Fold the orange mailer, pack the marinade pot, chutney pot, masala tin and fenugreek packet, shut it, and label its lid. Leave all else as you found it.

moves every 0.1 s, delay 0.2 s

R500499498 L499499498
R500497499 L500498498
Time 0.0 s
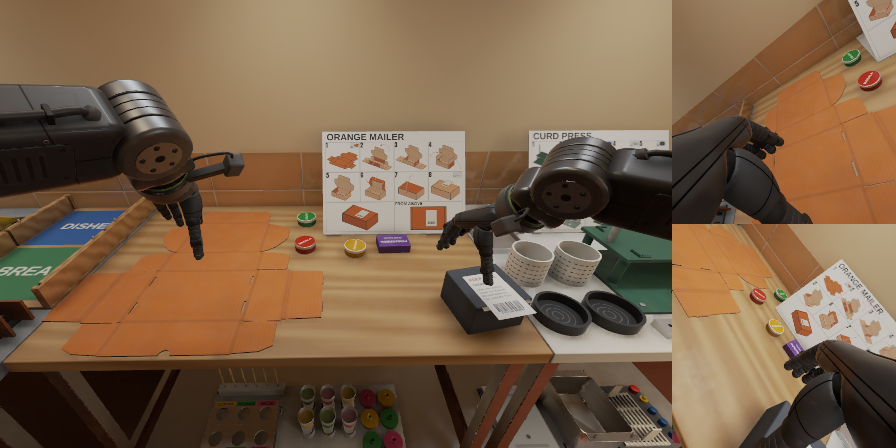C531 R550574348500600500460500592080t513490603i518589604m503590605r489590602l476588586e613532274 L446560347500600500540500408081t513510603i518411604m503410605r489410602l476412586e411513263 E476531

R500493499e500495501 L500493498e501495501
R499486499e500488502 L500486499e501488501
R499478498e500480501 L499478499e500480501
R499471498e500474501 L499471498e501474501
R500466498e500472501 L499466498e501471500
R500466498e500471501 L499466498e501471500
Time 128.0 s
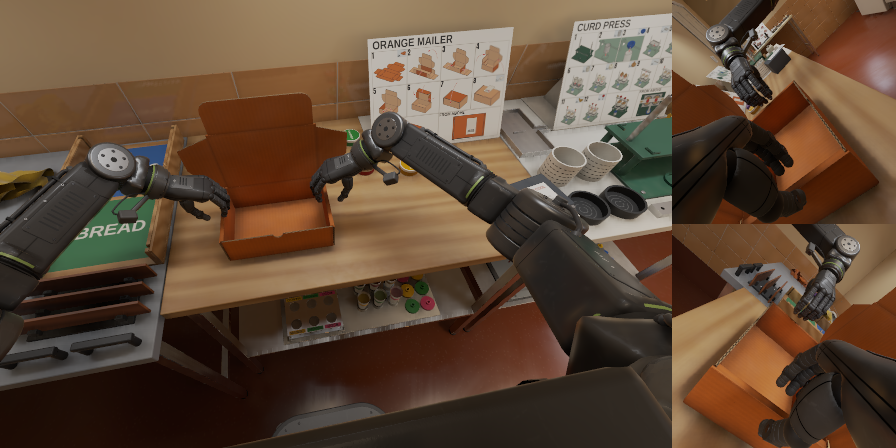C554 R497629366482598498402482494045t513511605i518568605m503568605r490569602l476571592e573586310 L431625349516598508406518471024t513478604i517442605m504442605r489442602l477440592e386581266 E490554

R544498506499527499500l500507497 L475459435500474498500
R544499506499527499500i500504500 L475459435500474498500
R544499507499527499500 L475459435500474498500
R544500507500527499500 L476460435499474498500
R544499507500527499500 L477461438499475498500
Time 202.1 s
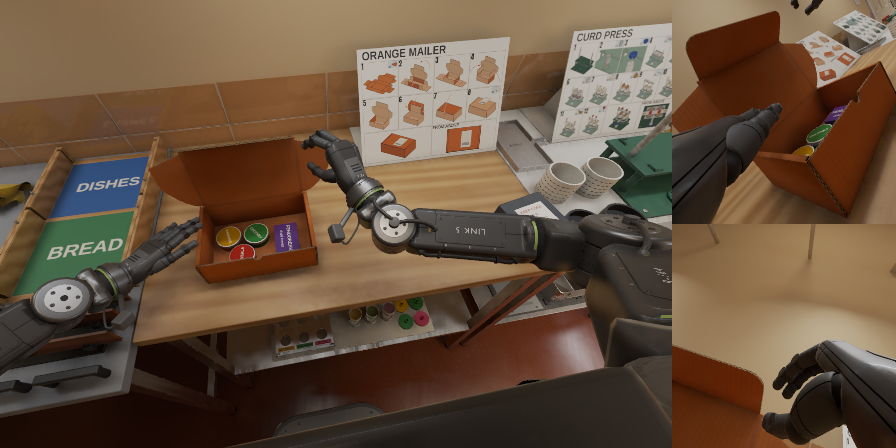C554 R490591354430542558494415553022t513522604i520558605m505557605r491534554l482533548e597582298 L421634327538587531468544416025t546413563i522380581m504371586r485384588l467397572e374579230 E490554

R513506497479497513500l500500501 L493481508491489477500t501500500
R506506500479499514500l501500501 L493481508491488477500
R502507501478500514500 L494481508491489477500
R501507502478501514500 L494481508490489477500t498499500
R500508502478501514500l500500501 L494481508490489477500t497499500
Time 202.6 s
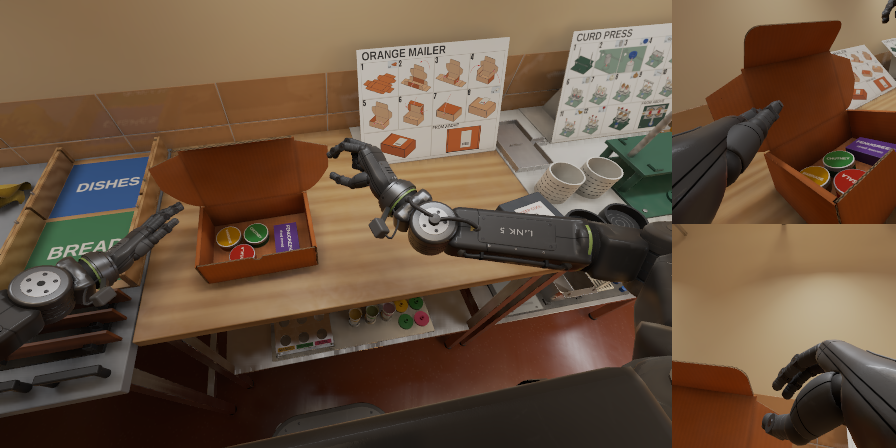C554 R498593352420543542502432574022t513522604i520557605m505557605r491534555l482533549e602580293 L419627330559576528495538408025t548413562i522380581m504371586r485379582l467397572e374579229 E490554

R500508503478501514500 L494481508490488477500
R500508502478501514500 L494481507491488477500t499500500r500500501
R500508502478501514500 L494481507491488477500t501501500e500500499
R500508502479501514500e497508498 L495481507491489477500e501502499
R500508502479501514500e497511496 L495481507491489477500e501501500
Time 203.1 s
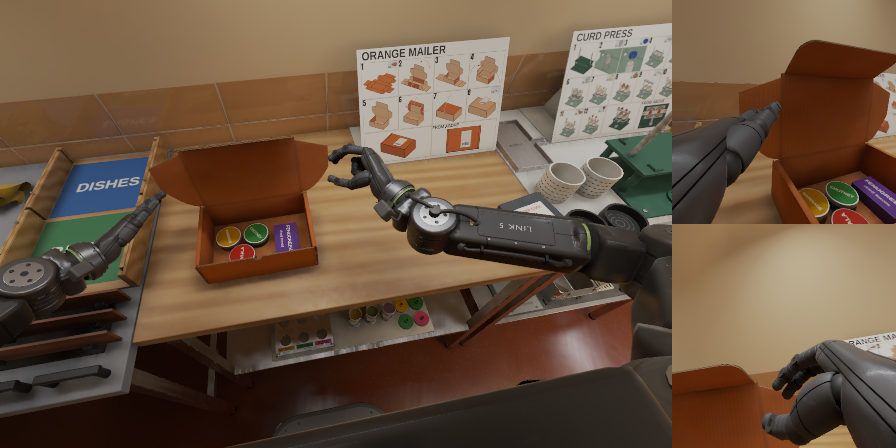C554 R497596353413538531513458590022t513522604i520557605m505557605r491534556l482533550e602581293 L417619333575559529519524405024t545412562i522380581m504371586r485378582l467397572e373577229 E490554

R500508502478501514500e496514494 L495482507491489477500t501500500
R500508502478501514500e496514494 L495481507491488477500r500500499e499498500
R499508502478501515500e496514494 L495481507491488477500e499498500
R499508502479501515500e495513494 L495481507490488477500e499497501
R500508502479501514500e495512495 L496482507490489477500e499495501
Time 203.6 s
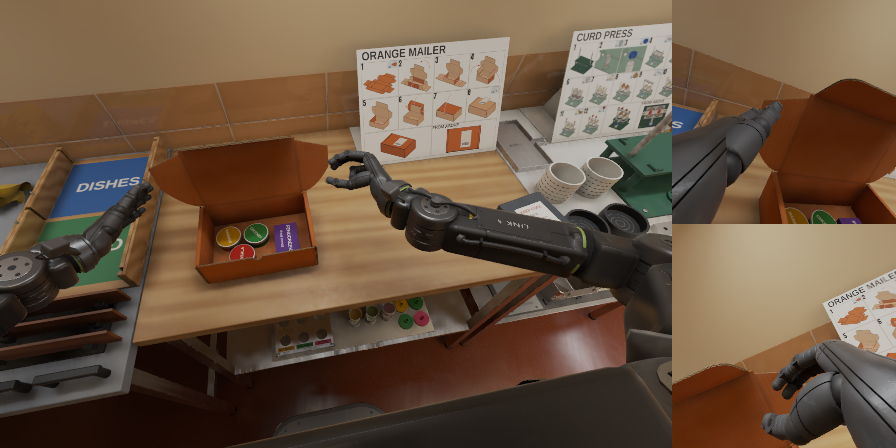C554 R496599353407529522520489597022t513522604i520557605m505557605r491534556l482533550e601586291 L415611337585538535537503407025t547413562i522380581m504371586r485379582l467397572e373577229 E490554

R500508502478501514500e495512495 L496481507491489478500e498493502
R500508501479501513500e495511496 L496482506491489479500
R500506501484501510500 L497487504494492484500r500500501
R500503500491501506500
hold
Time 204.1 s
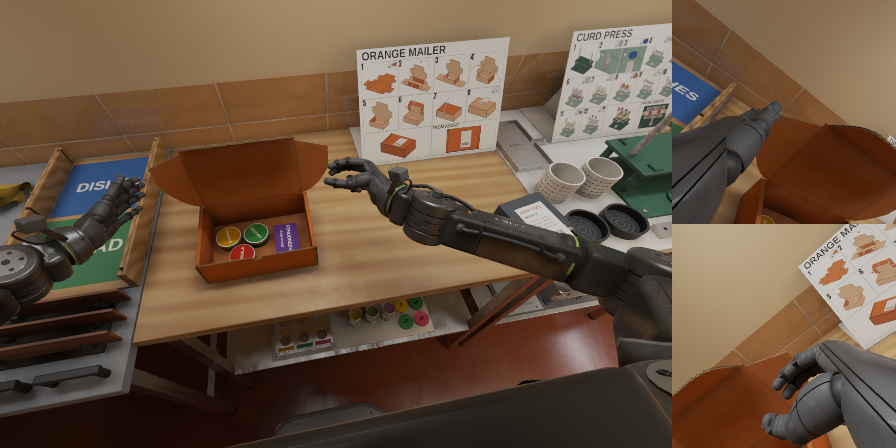C554 R496602354403517517520520596022t513522604i520557605m505557605r491534556l482533550e599590289 L414604340588518545548479415025t547413562i522380581m504371586r485379581l467397572e372574229 E490554

hold
hold
L501499499r500500499
R501500499
hold
hold
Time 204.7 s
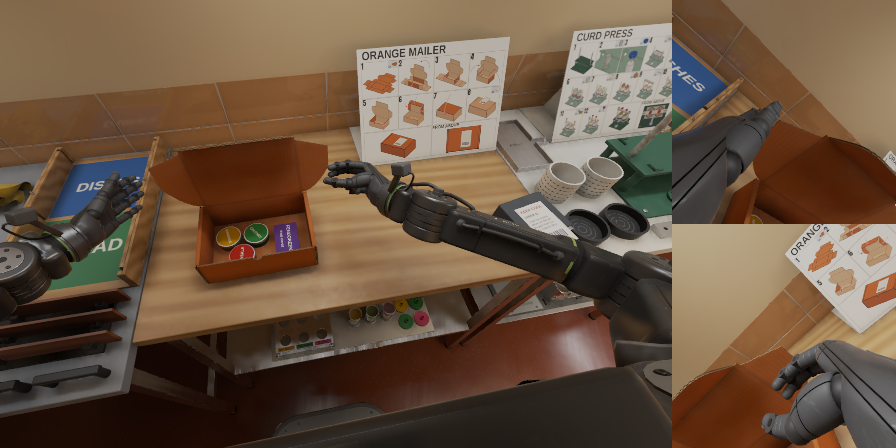C554 R496602355402514517520526594022t513522604i520557605m505557605r491534556l482533550e599590289 L413603341587514547549474417025t547413562i522380581m504371586r485379582l467397572e372574230 E490554

hold
hold
R501500498 L501498498r500500501
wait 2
L501499499
hold
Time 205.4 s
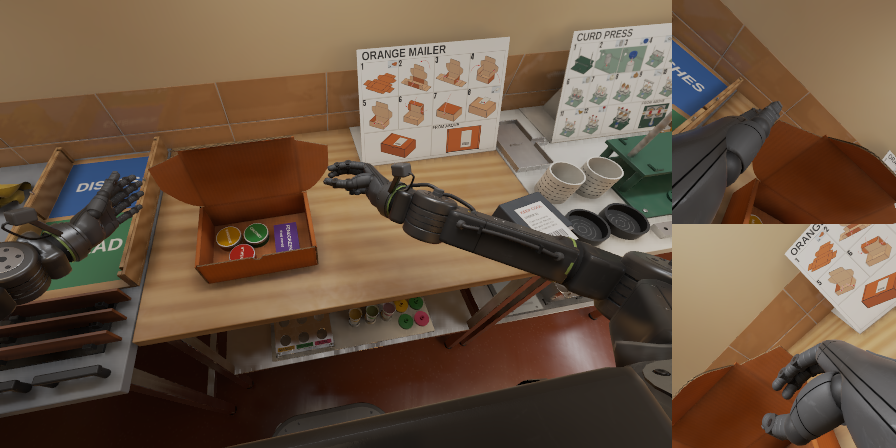C554 R496602354402514517520526594022t513522604i520557605m505557605r491534556l482533550e599591289 L413602341587514547549474417025t547413562i522380581m504371586r485379582l467397572e372573229 E490554

hold
L501500499
Rt504501500i500503501m500501500 Lr500500499
Rt523511498i502520500m500511503r500498505
Rt539528488i502540493m500535502r499507529l500498511
Rt538542474i502551481m499558489r495543545l494517533
Rt517549464i501539480m498554480r494581524l486554531
Rt495541468i500522484m499531483r496573499l483565510
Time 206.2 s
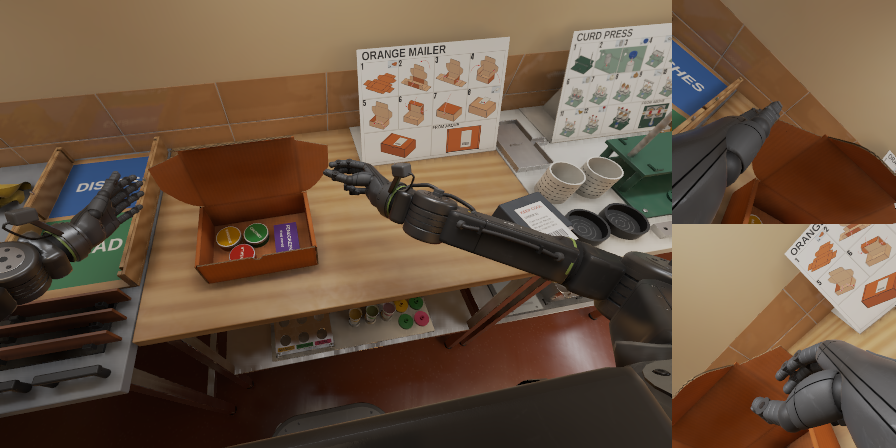C554 R496602354402514517520526594033t545539599i522588603m505582609r491535576l482531558e599591289 L414602341587514547549475417025t547413562i522380581m504371586r485379582l467397572e372574230 E490554

Rt488524482i500509492l489549488
Ri500504495m500506494r500512491l497522486
Rt495502500r499507493l501508493
R496500510500499500500i500502498r499506494l501503497 L500500510
R487502530501497500500i500502497e479504518 L501502530501500500500
